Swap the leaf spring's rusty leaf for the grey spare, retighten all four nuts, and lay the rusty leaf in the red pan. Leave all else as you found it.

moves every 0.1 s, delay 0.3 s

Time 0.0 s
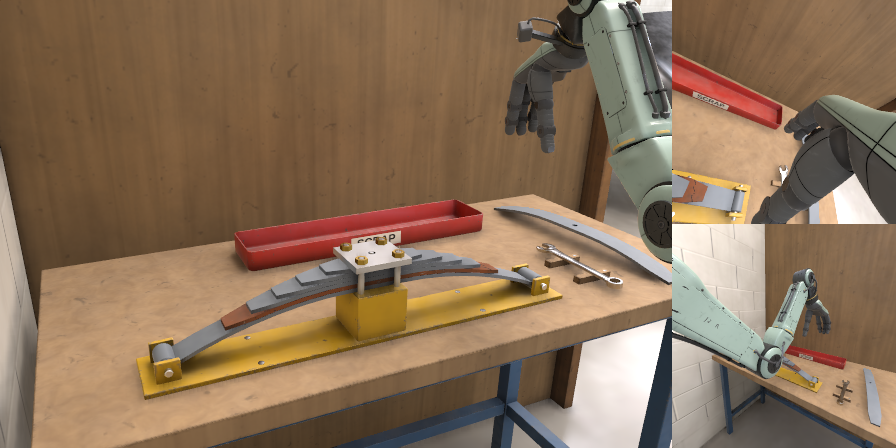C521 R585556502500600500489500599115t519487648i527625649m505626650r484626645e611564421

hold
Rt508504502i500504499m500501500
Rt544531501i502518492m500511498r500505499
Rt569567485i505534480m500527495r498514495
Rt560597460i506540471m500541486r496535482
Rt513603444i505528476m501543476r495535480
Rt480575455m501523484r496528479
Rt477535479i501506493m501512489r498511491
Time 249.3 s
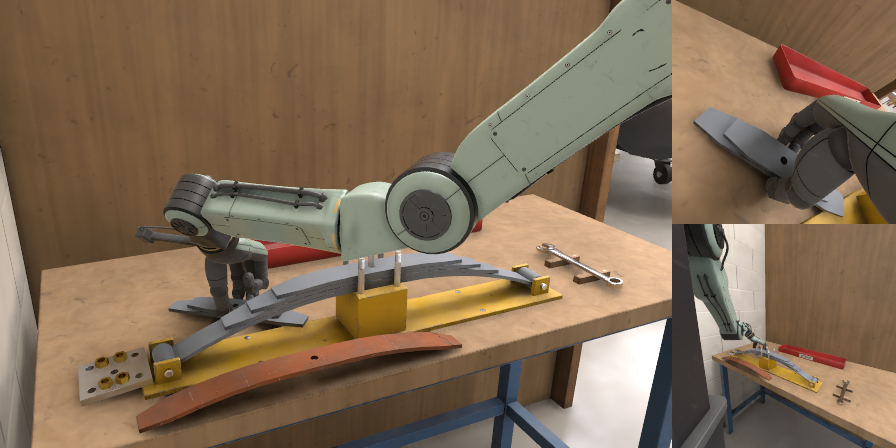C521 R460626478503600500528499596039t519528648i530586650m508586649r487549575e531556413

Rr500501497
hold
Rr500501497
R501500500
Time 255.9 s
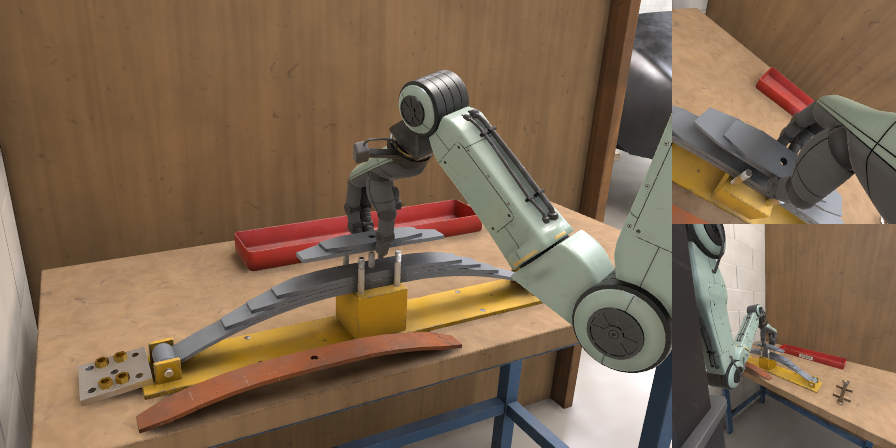C521 R517590469500600501460500592039t518528648i530586650m508586650r487552568e584584396

R500502499
R501502499
R501502500
R500502500
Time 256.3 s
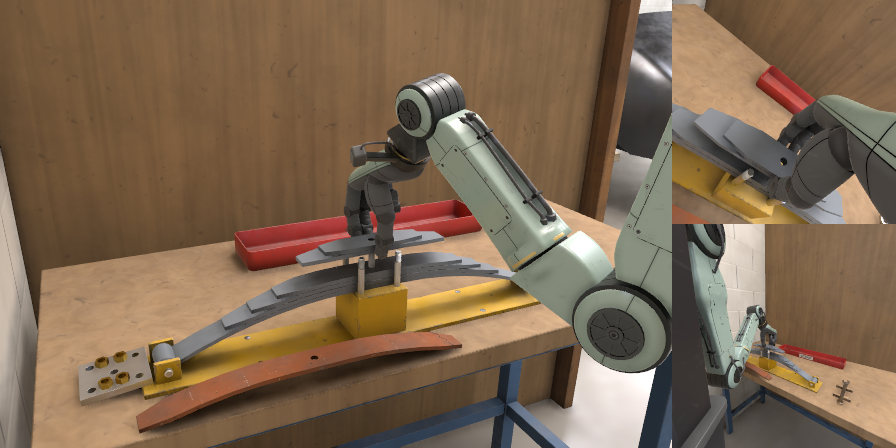C521 R517592469501600500461500592039t518528648i530586650m508586650r487552568e584584396

R500502499
R501502499
R501503500
R501503500
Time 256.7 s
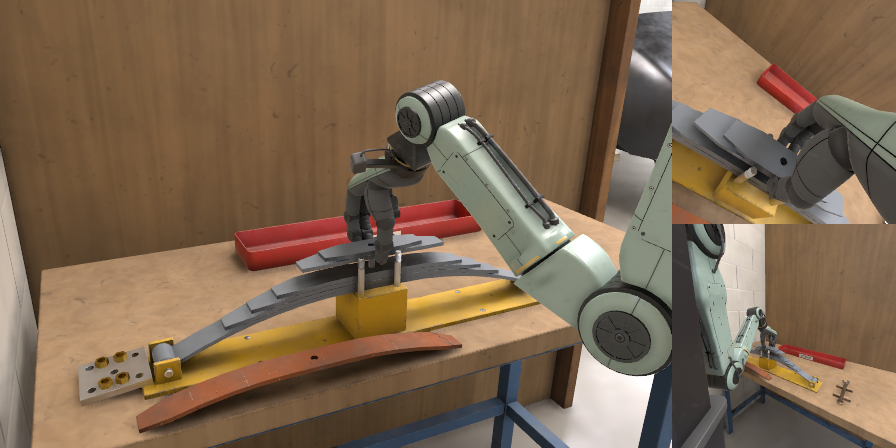C521 R517594469501600500461500592039t518528648i530586650m508586650r487552568e585584395

R501502500
R501503500
R501503500
R501502500
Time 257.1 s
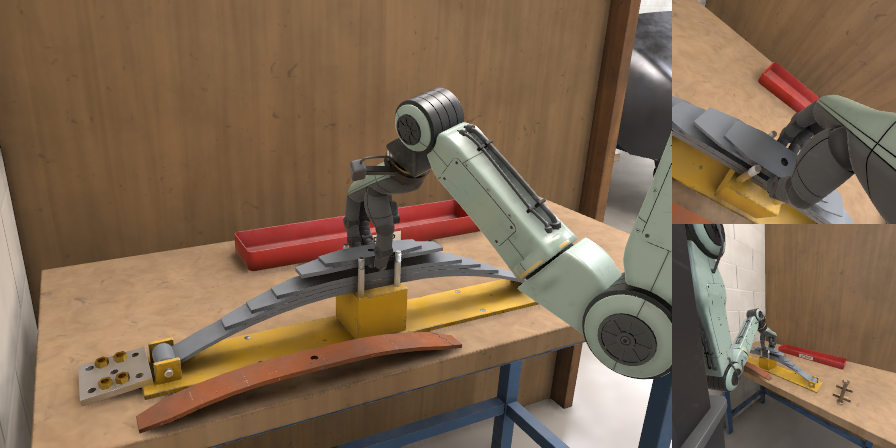C521 R517596469501600500460500592039t518528648i530586650m508586650r487552568e586584394

R501502500
R501503500
R501502500
hold
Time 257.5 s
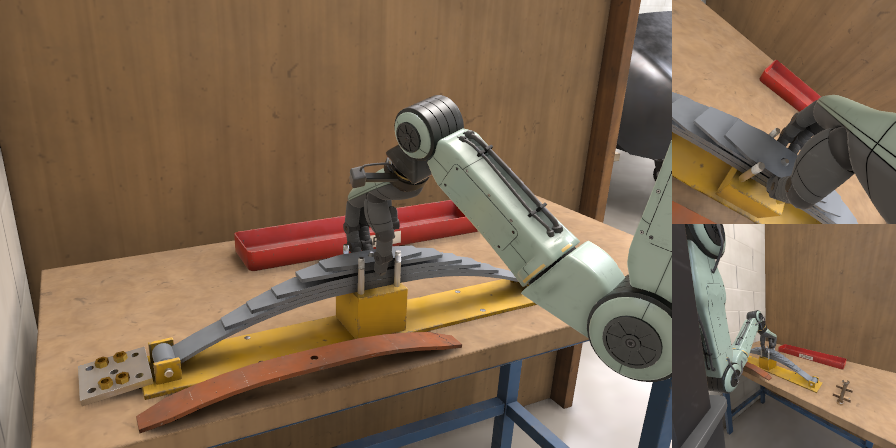C521 R517599469501600500460500592039t518528648i530586650m508586650r487552568e587585393

hold
hold
R500497500
hold
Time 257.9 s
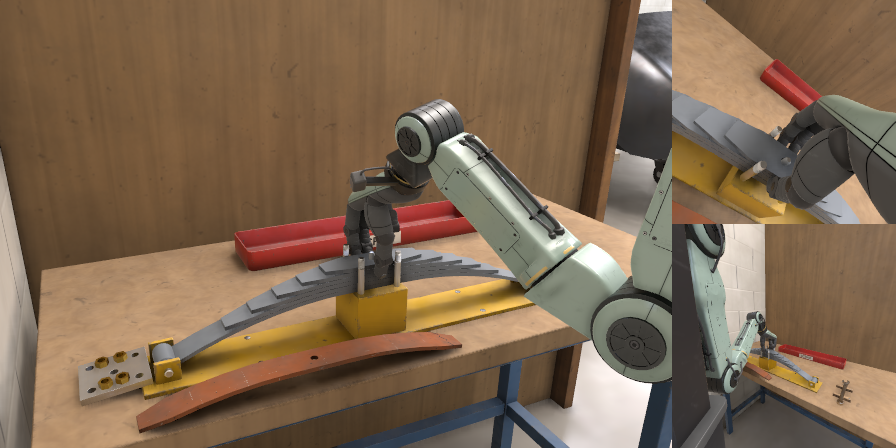C521 R517599469501600501461500592039t519528648i530586650m508586650r487552568e588585393

hold
hold
hold
hold
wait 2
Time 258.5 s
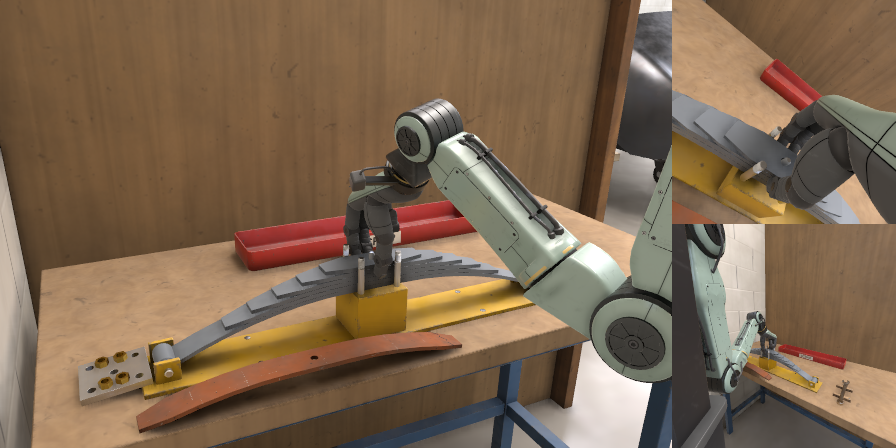C521 R517599469501600501461500592039t519528648i530586650m508586650r487552568e588585393

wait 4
R500500500t503524494i499488498m500488496
Rt501509498i500495499m500496498
Rt500499500i500501500m500501500
hold
Ri500501500m500501500
Rt500500499i500501500m500501500
Rt500498500i500503500m500503500
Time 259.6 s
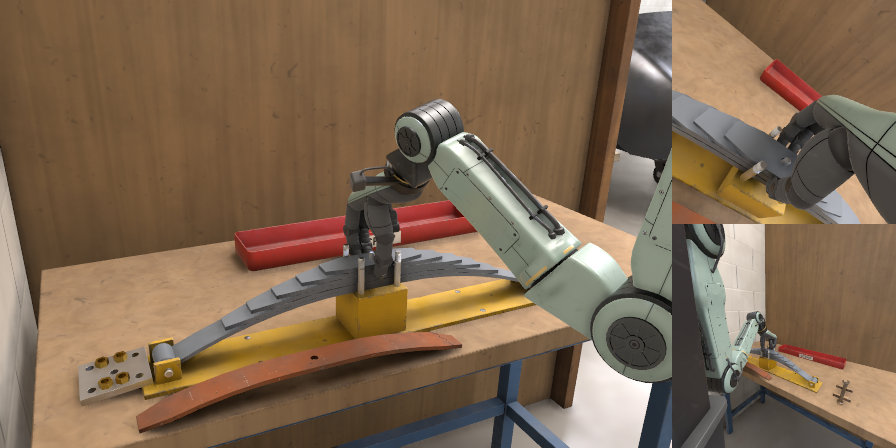C521 R517599469501600501461500592043t518525649i530587650m508587650r487552568e588585393

Rt500493500i500506500m500506500r500499503
Rt501490500i500509500m500508500r500498506
Rt501489500i500511500m500510500r500499506
Rt501490500i500511500m500510500r500499506
Rt500490500i500511500m500511500r500499505
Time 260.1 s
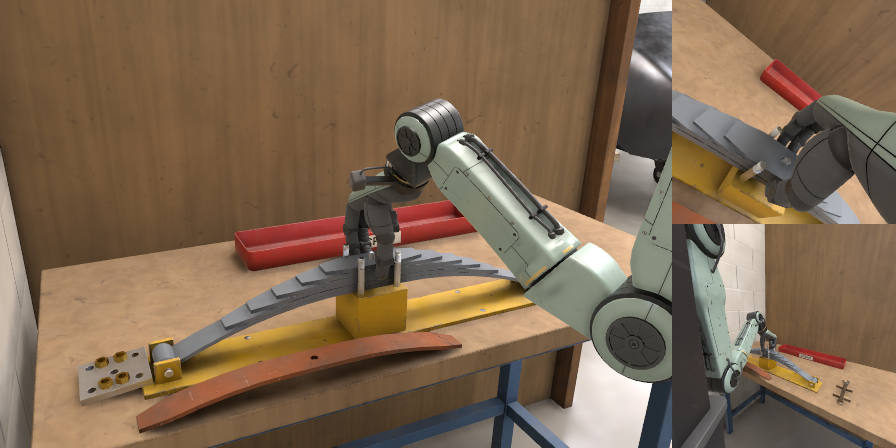C521 R517599469501600501461500592055t519519648i530593650m508594650r487551571e588585393

Rt500489500i500511500m500511500r500498505
Rt500489500i500511500m500511500
Rt500489500i500510500m500511500
Rt500492500i500507500
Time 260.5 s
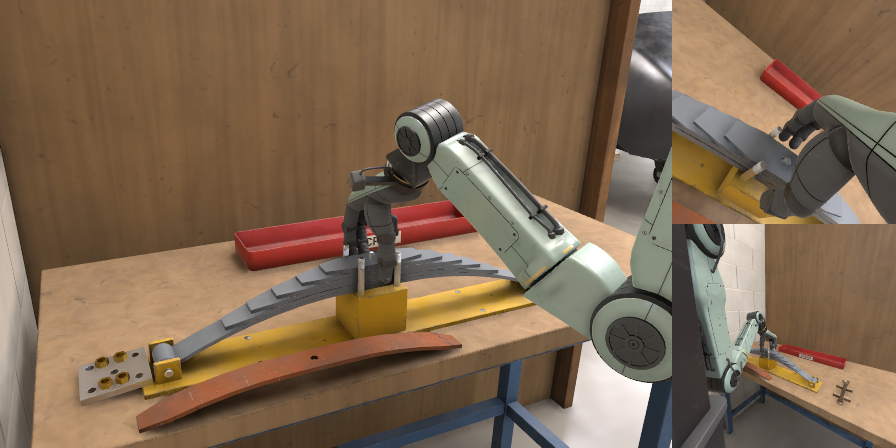C521 R517599469501600501461500592082t519506648i530608650m508607650r487549578e588585393

Ri500503500
hold
Ri500499500
hold
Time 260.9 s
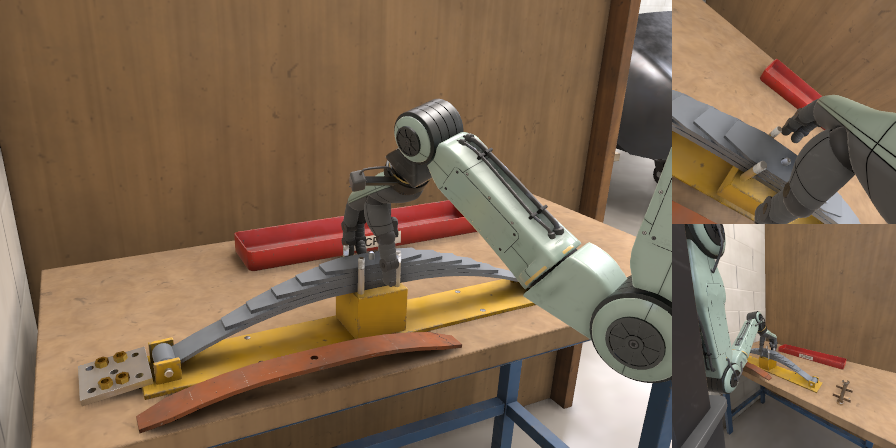C521 R517599469501600501461500592104t519495648i531618650m508618650r487548579e588585393

R500499500
R501492500
R501483500
R501477500
R500474500
R499476500
R499480500
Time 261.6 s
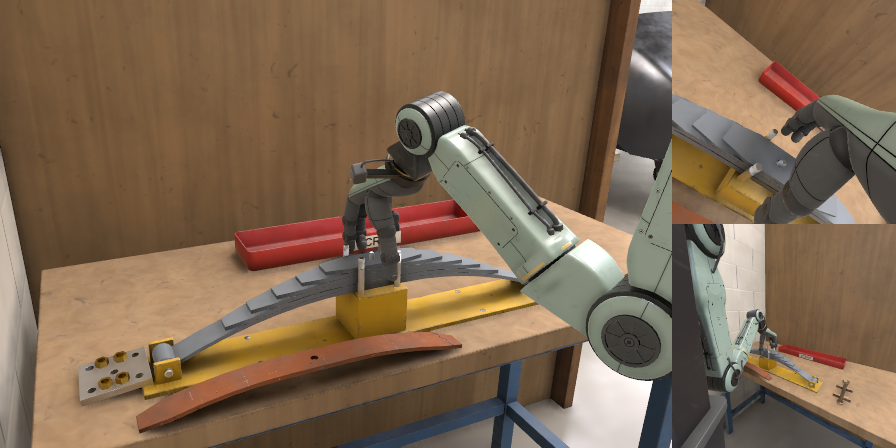C521 R517594469501600501461500592104t519495648i531617650m508618650r487548579e585584395

R498483499
R496484499
R490493496
R482503493
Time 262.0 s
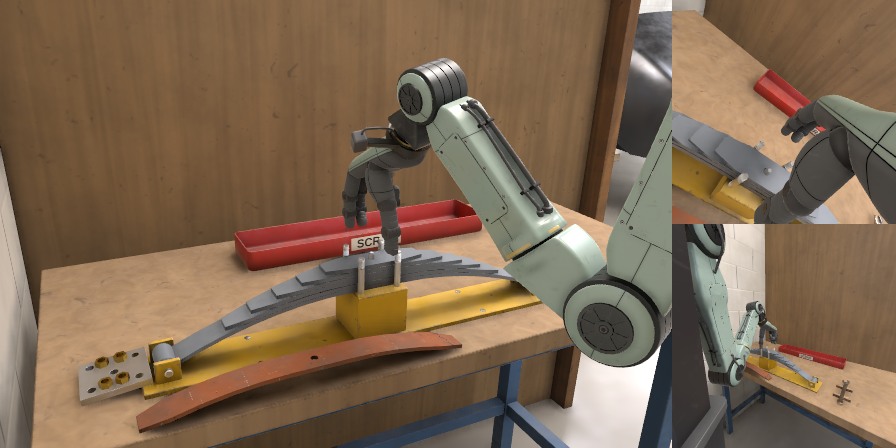C521 R517585469501600501461500592104t519495648i531617650m508618650r487548579e580583399

R472504489501500499500
R462502486
R451503482
R444506478501500499500
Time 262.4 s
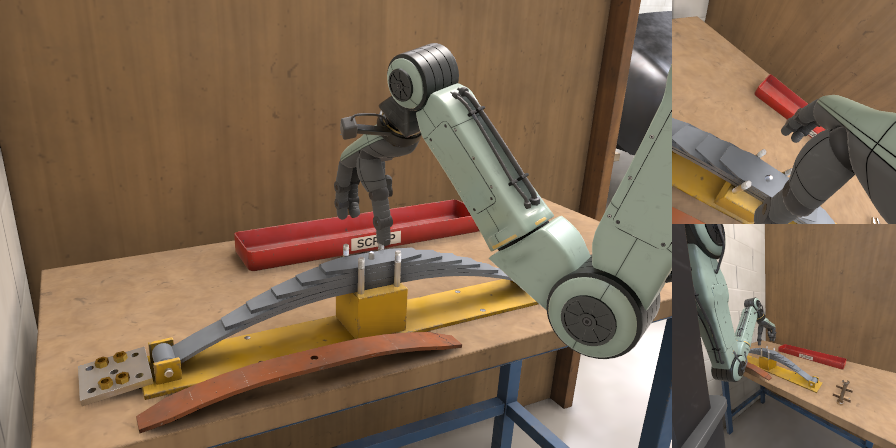C521 R511583467502600501461500592104t519495648i531617650m508618650r487548579e576582400

R441510477
R441515477501499499500
R443517478
R443518478501500500500
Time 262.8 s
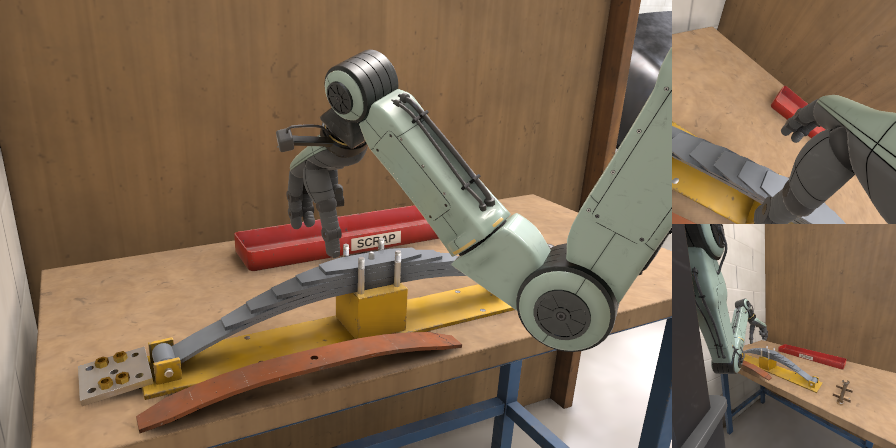C521 R489585458504600502461499592104t519495648i531617650m508618650r487548579e563578400

R444518478501500500500
R445518479501499500500
R448517481501499500500
R452516482
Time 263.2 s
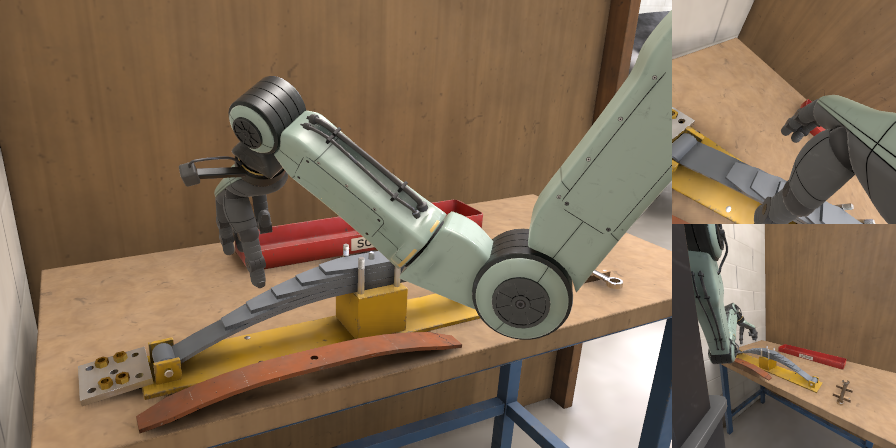C521 R463592448506600504461499592104t519495648i531617650m508618650r487548579e548572398

R456515483500500500500
R460514485
R463514487501499501500
R470519490
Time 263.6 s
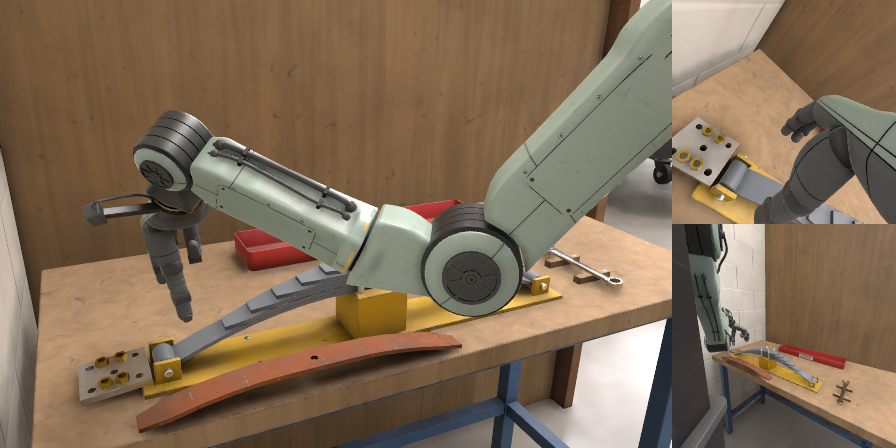C521 R441600439508600505460499592104t519495648i531617650m508618650r487548579e533562395

R477524492500500501500
R486525496
R495523499
R500516501
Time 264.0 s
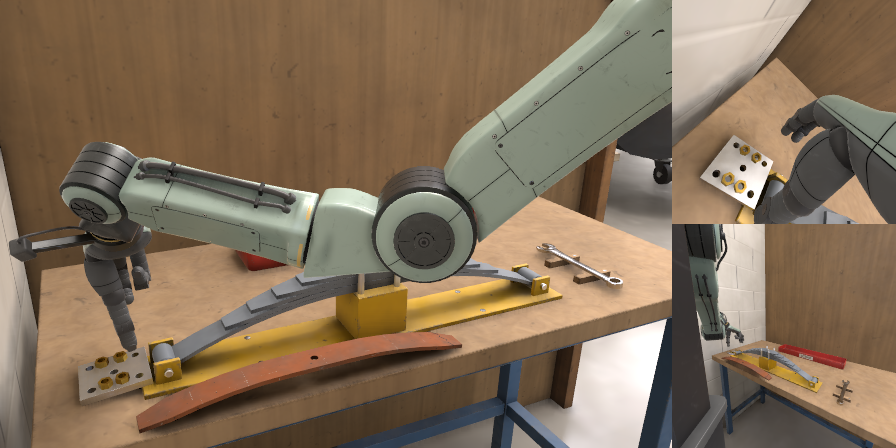C521 R426608433509599506459498591104t519495648i531617650m508618650r487548579e522552393

hold
hold
R500500500500500500500
hold
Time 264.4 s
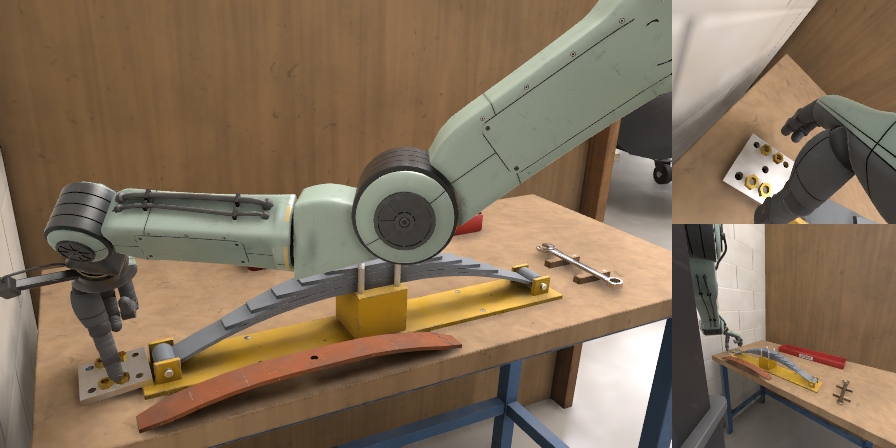C521 R423616432508599506460498591104t519495648i531617650m508618650r487548579e520550393

Rt500502500
R500504501t500504500i500496500m500496500
R500509501501500500500t500505501i500498500m500498500
R500515500t500501500i500501500m500500499
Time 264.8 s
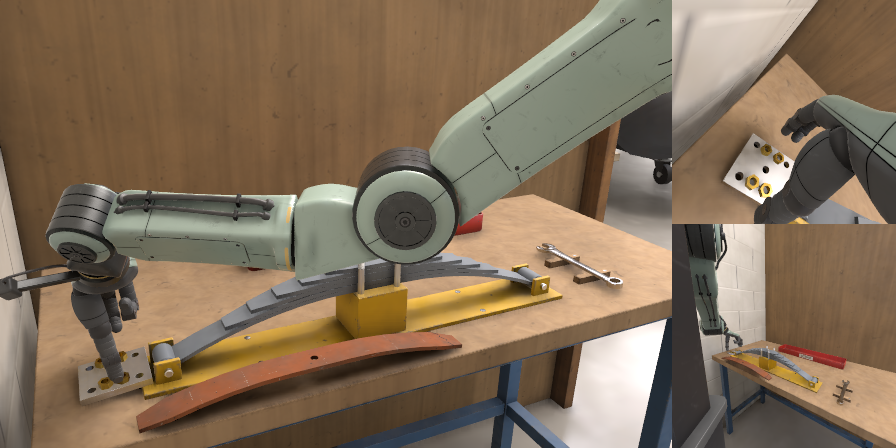C521 R423616432508599506460498591104t519495648i531617650m508618650r487548579e520550393

R499519500t500501500i500499500m500498500
R499518500t500506500i500497500m500497500
R500513500t500499500i500501500m500499500
R501507500500500500500t500498500i501500500m500499500
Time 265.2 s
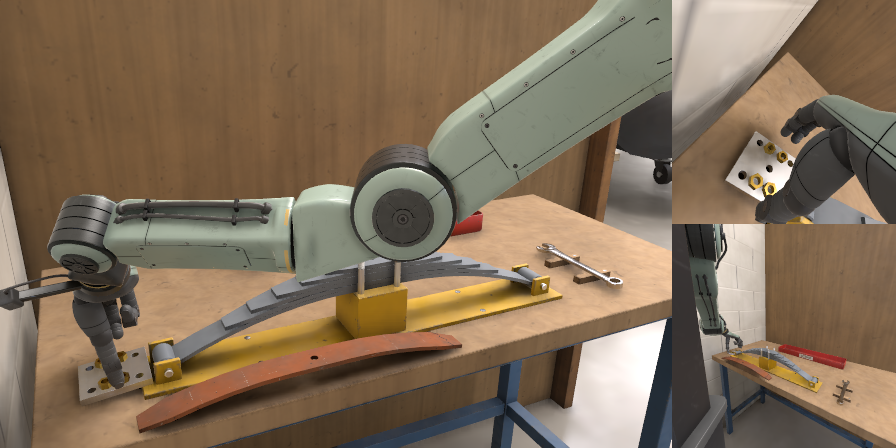C521 R423621432508599507460497591099t519499649i531616650m508616650r487548579e518548393

R500502500t500497500
Ri500498500
hold
hold
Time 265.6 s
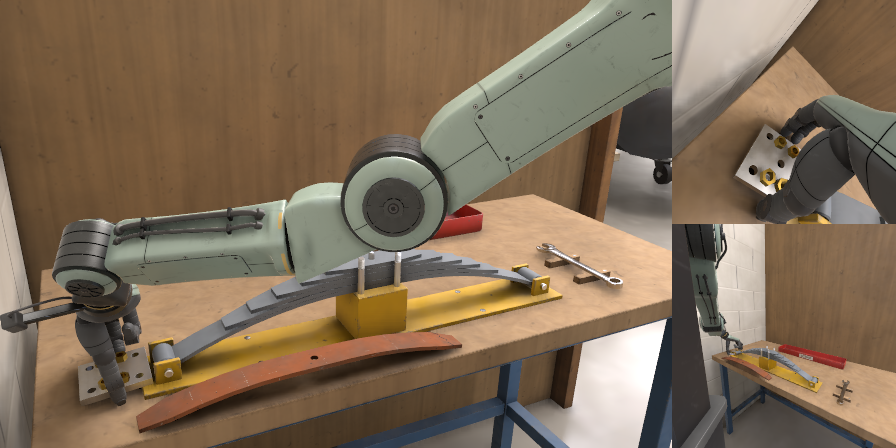C521 R423626432508599507460497591097t519499649i531615650m508614650r487548579e517546393

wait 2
R500501501
hold
R500501500
hold
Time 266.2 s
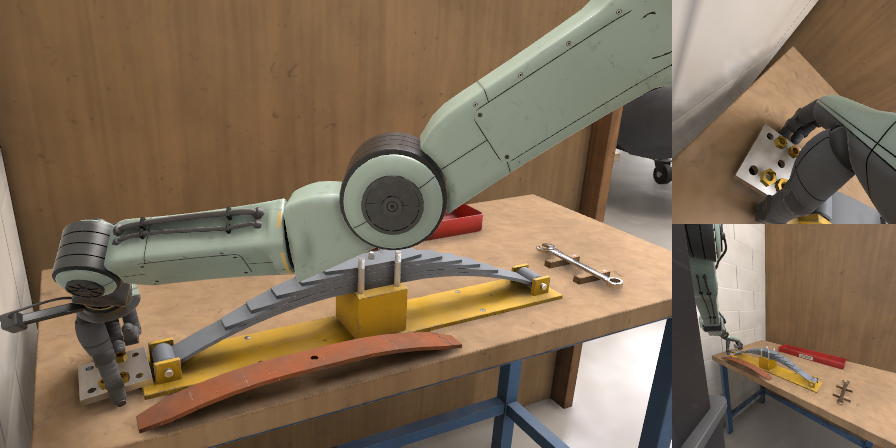C521 R423626432508599507460497591096t519498649i531614650m508614650r487548579e517546393

hold
Rt501502500i500499500m500498500
Rt500505500i500496500m500495500
Rm500495500
Rt500505500i500496500m500495500
Rt501505500i500496500m500495500
Rt501506500i500496500m501500500
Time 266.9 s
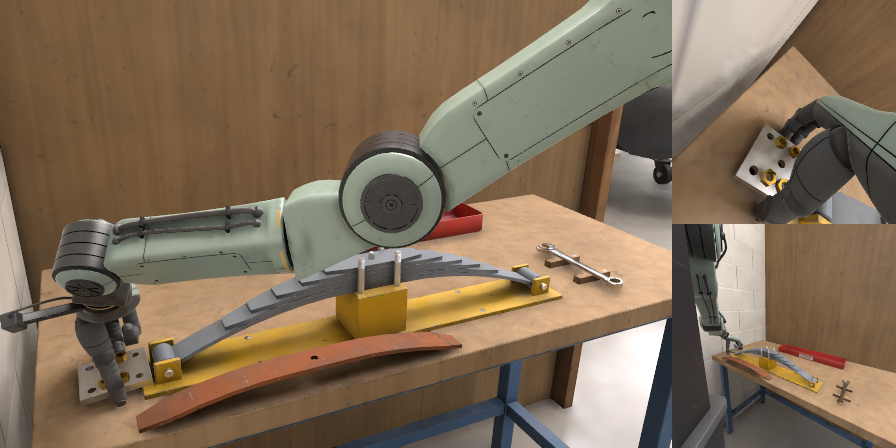C521 R423626432509599506460498591091t519500649i531610650m508610650r487548579e517546393

Rt501506500i500496500m500501500
Rt500503501i500501500m500499500
Rt500505501i500499500m500497500r500500498
Rr500500497
Rt501505500r500500496
Rr500500497
Rr500501497
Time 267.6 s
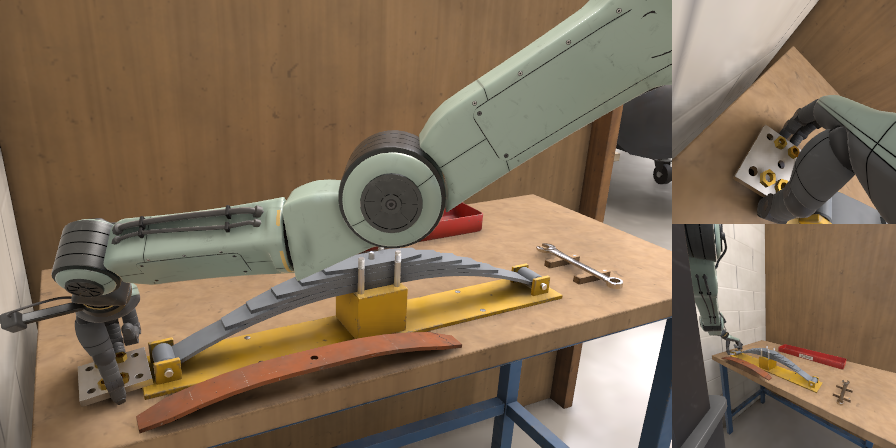C521 R423626432509599506460498591086t519503649i531608650m508608650r487549578e517546394

hold
hold
hold
Rt501507501i500497500m500497500
Rt501515500i499493500m499493499
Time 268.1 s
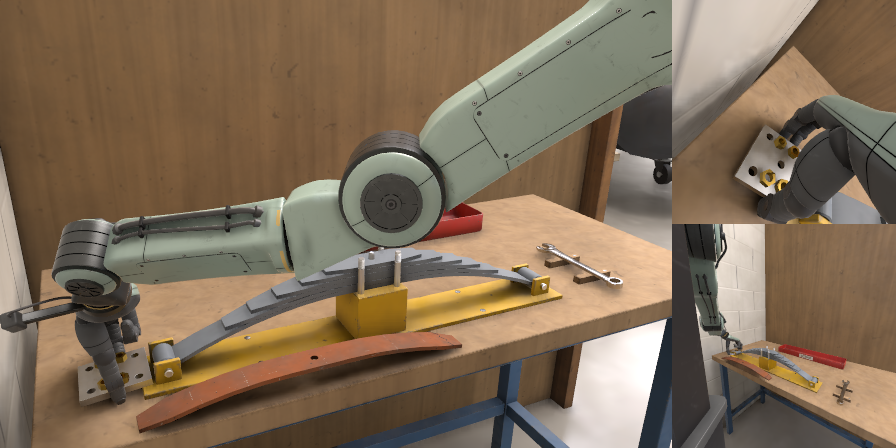C521 R423626432509599506460498591084t519504649i531606650m508606650r487550573e517546394

Rt502525500i499489501m499489499r500501498
Rt502529499i499488500m499487498r500501497
Rt502529499i499487500m500487499r500501497
Rt502529498r500501497
Rr500501497
Rm500487498
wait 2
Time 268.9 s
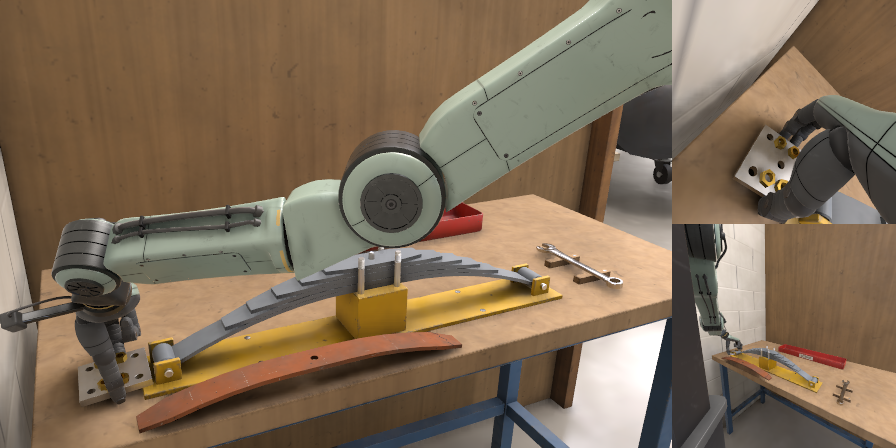C521 R423626432509599506460498591082t519504649i530606650m508606650r487551569e517546394

R500498501
R500495501
R500491501
R500487500500501502500
R500483500498500504500
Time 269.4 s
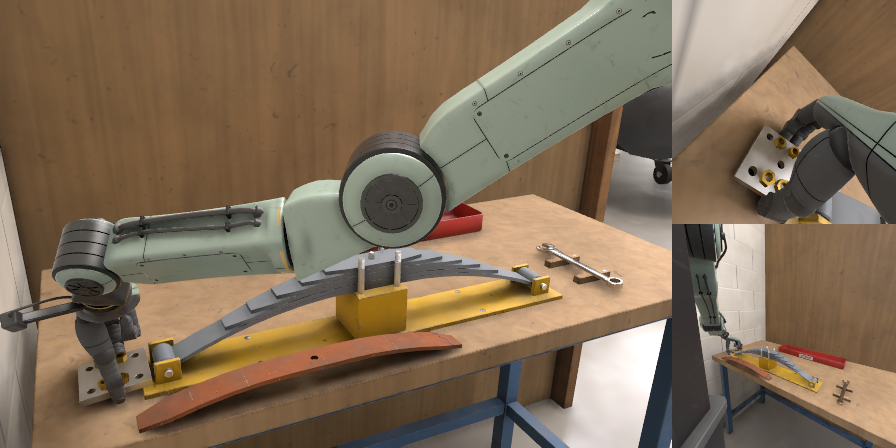C521 R423626432509599506460498591082t520505649i531606650m508606650r487552568e517547393

R501479500497500505500
R501480501497500506500
R501485501497500505500
R501492501t500528498
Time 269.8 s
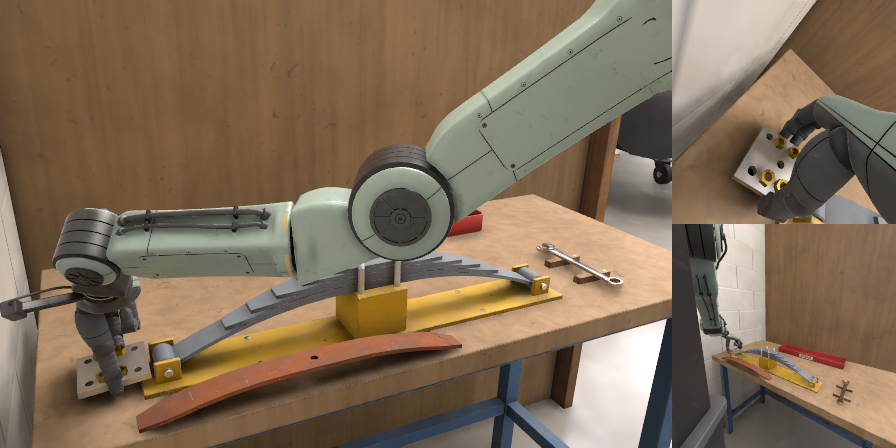C521 R423621432505600504460498592082t520505649i531606650m508606650r487552568e522552394

hold
hold
R500490499
R501481500
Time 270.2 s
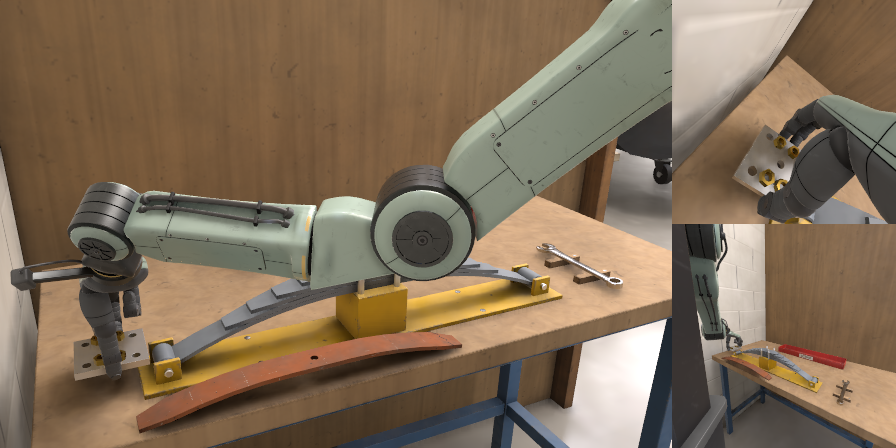C521 R423616433500600501460499592082t519505649i531606650m508606650r487552568e525555394

R505474502
R511471504
R519474507
R525479510
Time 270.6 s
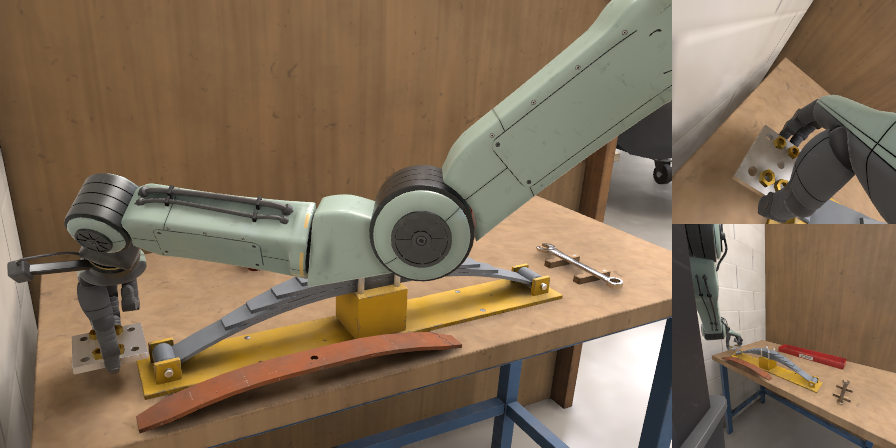C521 R423611433500600501460499592082t519505649i531606650m508606650r487552568e526556394

R532483512
R536483514
R539484515
R539485515
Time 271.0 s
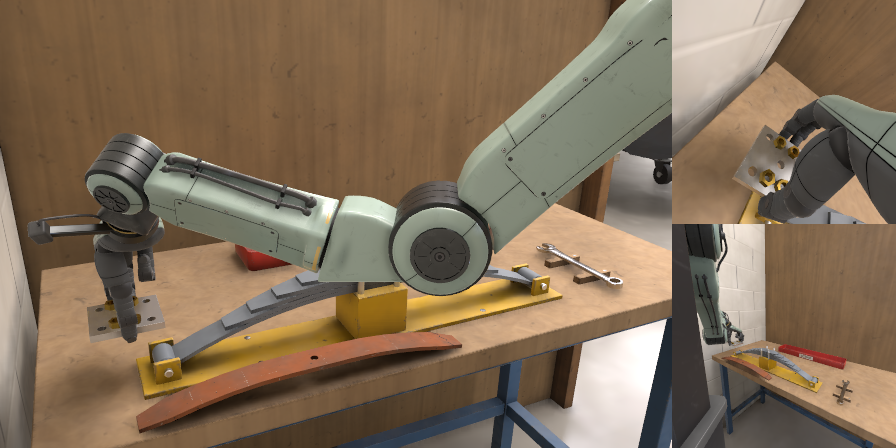C521 R432602436499600501460499592082t519505649i531606650m508606650r487552568e534563396

R539485515500499500500
R540485516
R540486516
R539487515
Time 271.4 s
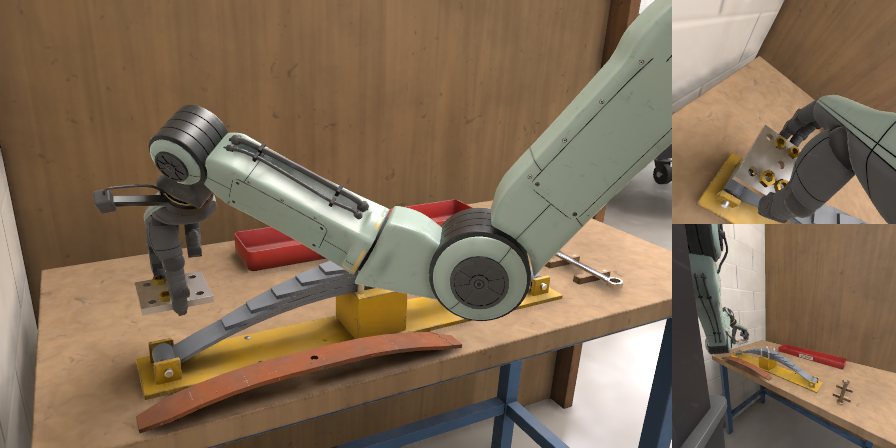C521 R449595443499600501460498592082t519505649i531606650m508606650r487552568e546571398

R539487515
R539486515
R539486516
R539487516
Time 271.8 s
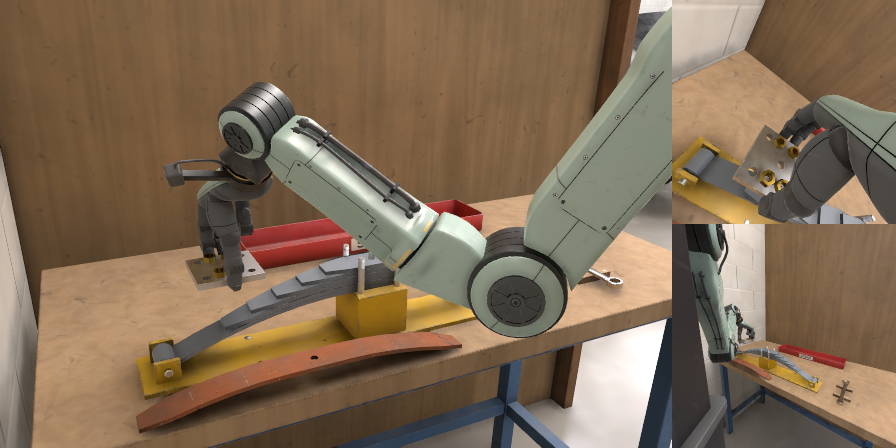C521 R466590450498600501459498591082t519505649i531606650m508606650r487552568e556576399

R540488515
R540490515
R540493516
R541496516
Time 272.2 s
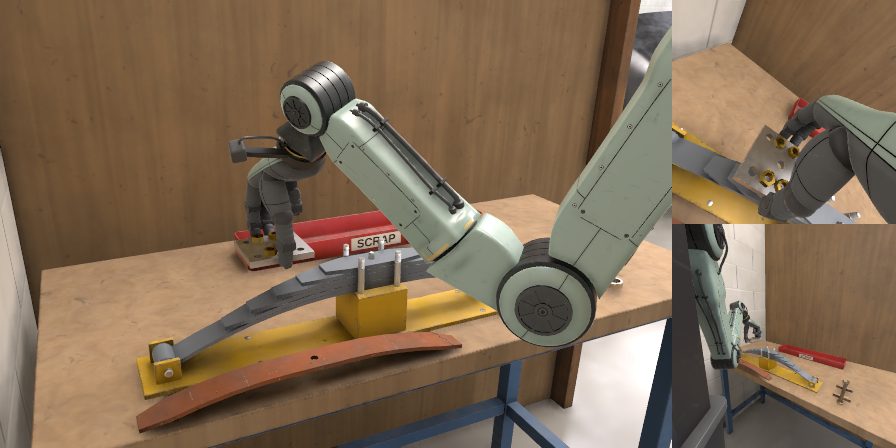C521 R484585457498600501459498591082t519505649i531606650m508606650r487552568e565579400

R540497515499500500500
R538498514
R532497512
R525496510
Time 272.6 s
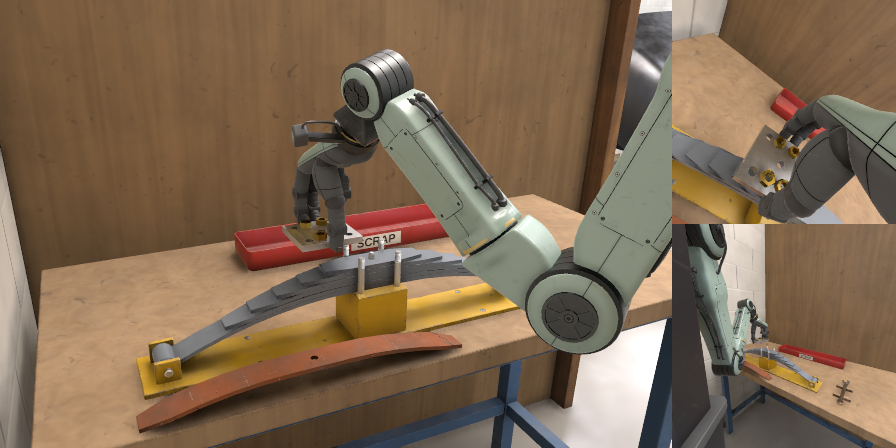C521 R502583464498600501459498591082t519505649i531606650m508606650r487552568e575582401

R517499507
R510504504
R505508502
R503510500
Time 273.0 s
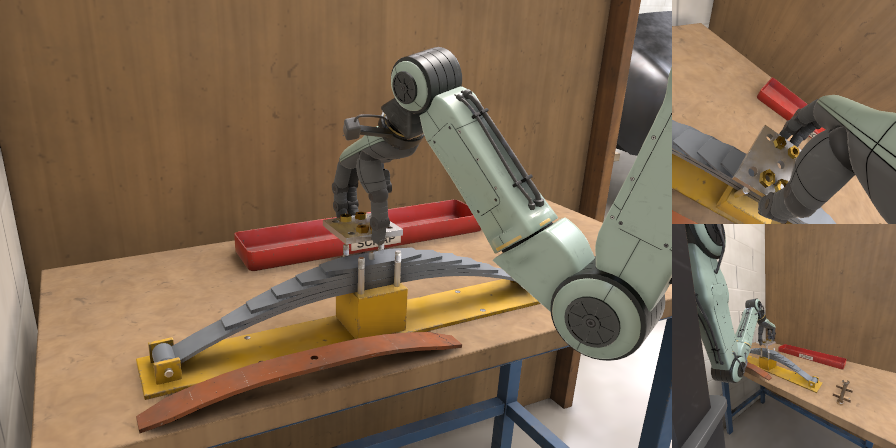C521 R515582469498600500459499591082t519505649i531606650m508606650r487552568e580583400

R501510500
R500509499
R500504499
hold
